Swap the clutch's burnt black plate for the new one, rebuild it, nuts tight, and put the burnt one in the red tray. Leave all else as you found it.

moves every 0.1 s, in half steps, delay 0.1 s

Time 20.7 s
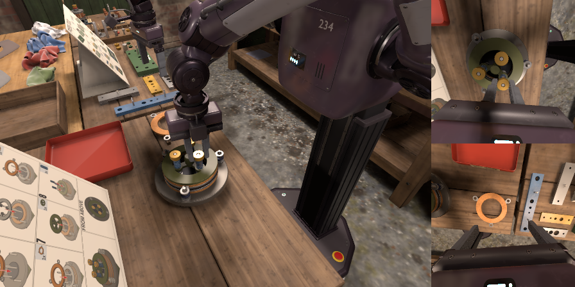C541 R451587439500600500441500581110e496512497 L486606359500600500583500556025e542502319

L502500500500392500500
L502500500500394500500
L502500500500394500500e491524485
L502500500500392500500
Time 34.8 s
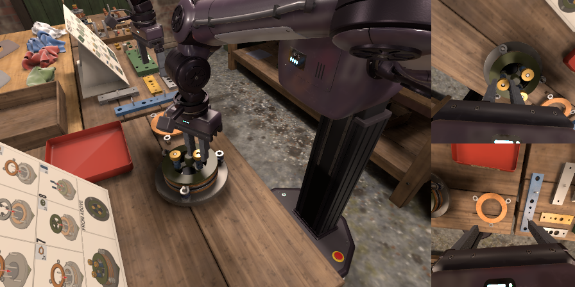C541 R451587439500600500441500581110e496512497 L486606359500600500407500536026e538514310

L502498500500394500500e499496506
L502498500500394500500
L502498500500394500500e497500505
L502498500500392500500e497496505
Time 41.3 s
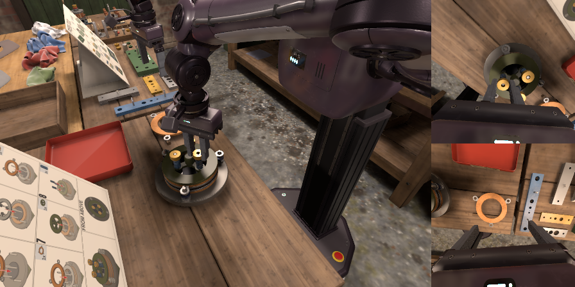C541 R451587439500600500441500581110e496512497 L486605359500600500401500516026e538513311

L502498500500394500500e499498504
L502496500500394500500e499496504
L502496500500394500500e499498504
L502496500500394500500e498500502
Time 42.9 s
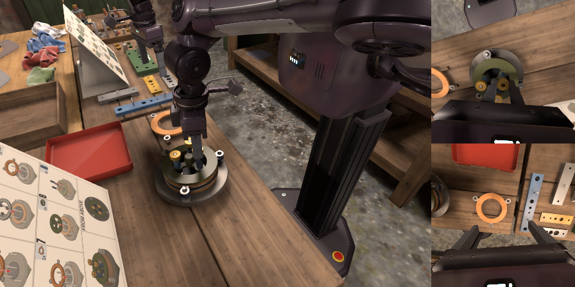C541 R450587439500600500441500581110e496512497 L486600359500600500504500400026e540511311

L527480482500540500500e524480489
L539490472500564500500e532484477
L549498462500584498500e543484469
L557498456500596498500e551482469
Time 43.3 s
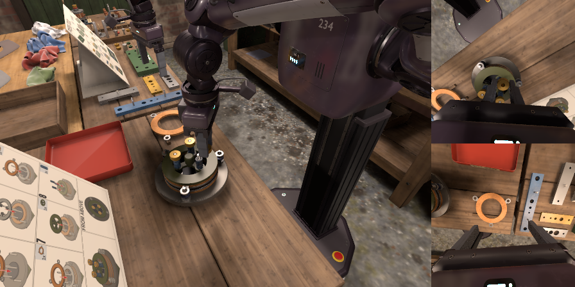C541 R451587439500600500441500581110e496512497 L495598352500600500452500412026e548506306

L558500456500600500500
L557504458500600500500
L551522461500598500500
L542544467500594500500
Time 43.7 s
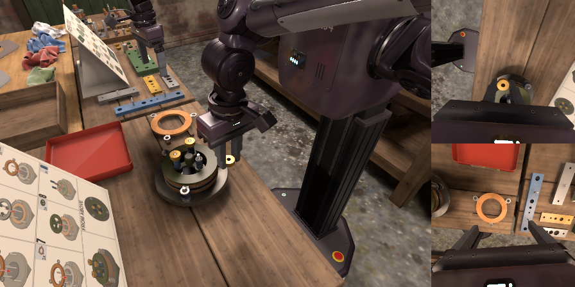C541 R451587439500600500441500581110e496512497 L505600344500600500408500461026e560505298

L528570478498580500500
L516590489500564500500
L509598496500552500500e457534500
L504592499500542500500e455542501
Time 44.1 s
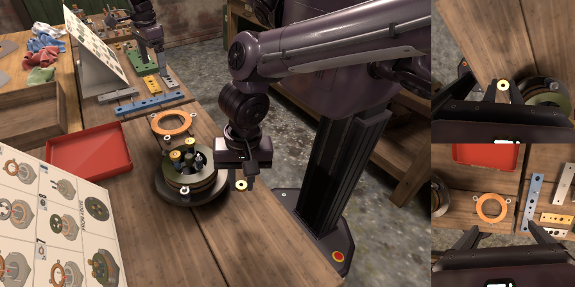C541 R450587439500600500441500581110e496512497 L509619341501600500401501513026e555511296

L502570500500530502500e467542496
L502550500500518502500
L504532499498508502500
L504520499500504502515e491524496
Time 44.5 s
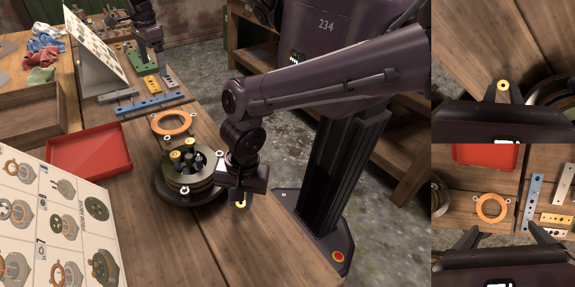C541 R451587439500600500441500581110e496512497 L510632341500600500404500529026e549518296

L502510500500502500512e496520493
Le496508499
L502500500
hold
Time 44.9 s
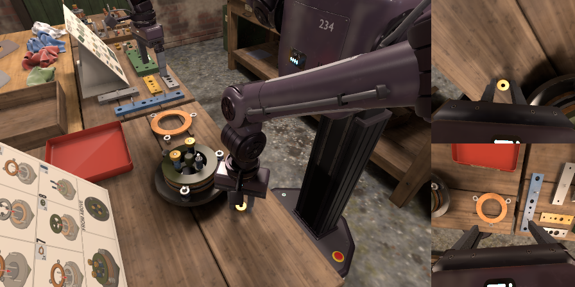C541 R451587439500600500441500581110e496512497 L509633341500600500404500530038e549521295

hold
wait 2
L504480499500508500500
L502458500500516500500
L502434500500526500500
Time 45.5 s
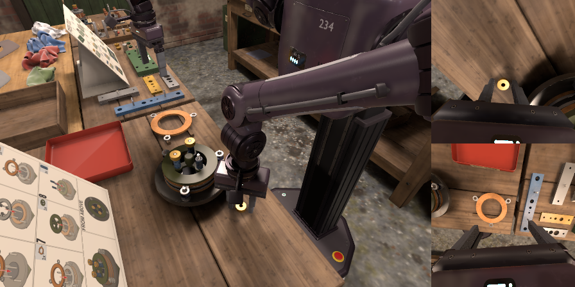C541 R450587439500600500441500581110e496512497 L509630341500600500406500533038e551518295

L502414502500536500500
L500404500500544500500e541446510
L495406503500550500500e536446517
L478420513500564500500e514454528
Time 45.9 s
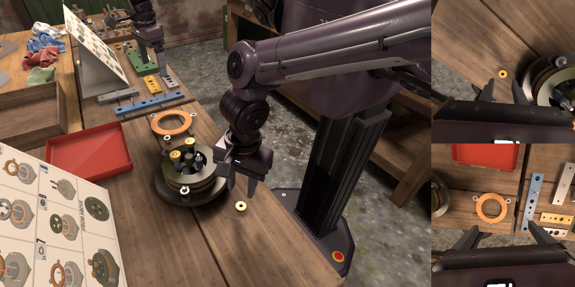C541 R451587439500600500441500581110e496512497 L509609342499600500423500564038e560507297

L460438522500580500500e489462539
L445462529500590498500e467470549
L436482535500594498500e452478558
L432494536500594500500e447486563
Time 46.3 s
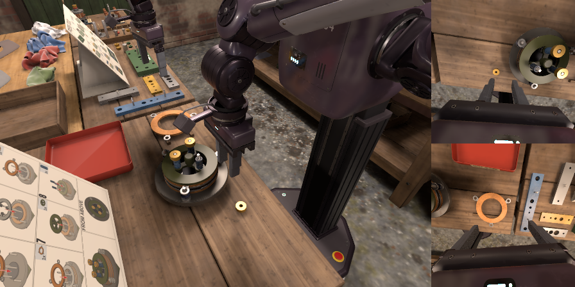C541 R450587439500600500441500581110e495512497 L497599348500600500479501598038e554499308

L430498538502596502500e450490565
L430500536502596502500e451494571
L432500536500594502500
L441500532500584502500
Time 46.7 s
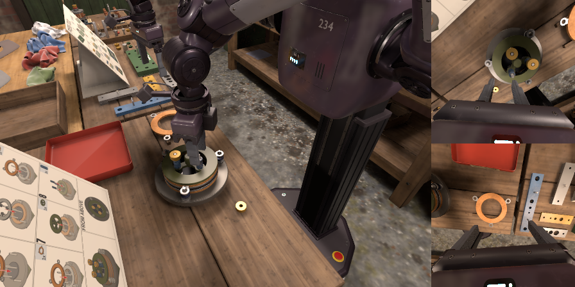C541 R450587439500600500441500581110e496512497 L480599356500600500550500586038e544497323

L452502526500570502500
L469512516500546502500
L483524507500524502500
L494530501500510502500
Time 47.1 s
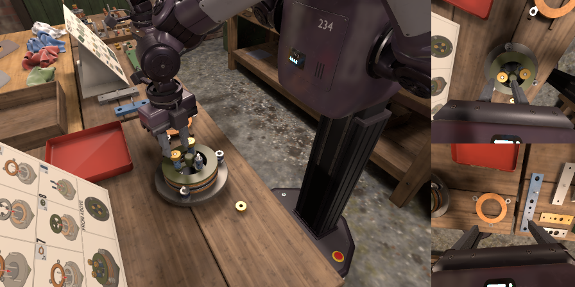C541 R450587439500600500441500581110e496512497 L472602361500600500578500563038e538499331

L502528500500504500462
L504518501
hold
hold
